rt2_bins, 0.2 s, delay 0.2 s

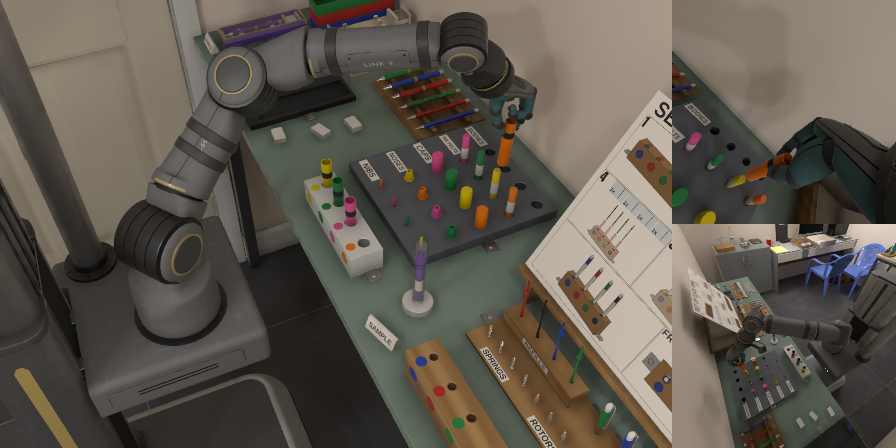R 619 -33 149, 0 0 -100, 100 1 0, 5, tips 13 28 105, 13 54 105, 6 37 58. Base. Camera 57 -767 872, 24 65 -72, 92 -38 -4

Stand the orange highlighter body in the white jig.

0 91 124 125 128 128 128 255 129 128 128 128 128 128 128 128 128 128 128 128
